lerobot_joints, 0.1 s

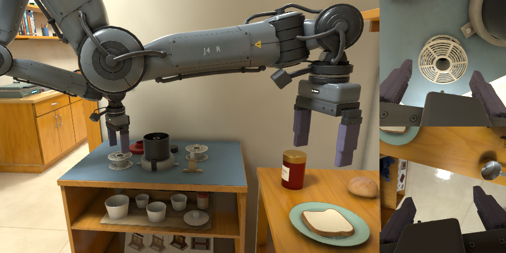R joints 22 8 7 79 23 -103 -32, 538 -384 1108, 0 0 -100, 0 -100 0, 94. L joints -31 -8 9 106 8 -74 1, 226 279 930, 0 0 -100, 34 -94 0, 94. Torso joints 730. Base. Camera 155 -770 1298, 31 91 -28, 94 -33 -2
{"right_j1.pos": 21.9, "right_j2.pos": 8.2, "right_j3.pos": 7.0, "right_j4.pos": 78.7, "right_j5.pos": 23.4, "right_j6.pos": -102.5, "right_j7.pos": -32.5, "right_grip.pos": 100, "left_j1.pos": -30.5, "left_j2.pos": -7.9, "left_j3.pos": 9.0, "left_j4.pos": 105.6, "left_j5.pos": 7.8, "left_j6.pos": -74.1, "left_j7.pos": 0.7, "left_grip.pos": 100, "t1.pos": 729.9, "forward.pos": 0.0, "left.pos": 0.0, "turn_left.pos": 0.0}

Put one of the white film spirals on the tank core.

{"right_j1.pos": 21.9, "right_j2.pos": 8.2, "right_j3.pos": 7.0, "right_j4.pos": 78.7, "right_j5.pos": 23.4, "right_j6.pos": -102.5, "right_j7.pos": -32.5, "right_grip.pos": 100, "left_j1.pos": -29.3, "left_j2.pos": -8.1, "left_j3.pos": 9.4, "left_j4.pos": 101.8, "left_j5.pos": 7.4, "left_j6.pos": -71.5, "left_j7.pos": 0.7, "left_grip.pos": 100, "t1.pos": 729.9, "forward.pos": 0.0, "left.pos": 0.0, "turn_left.pos": 0.0}
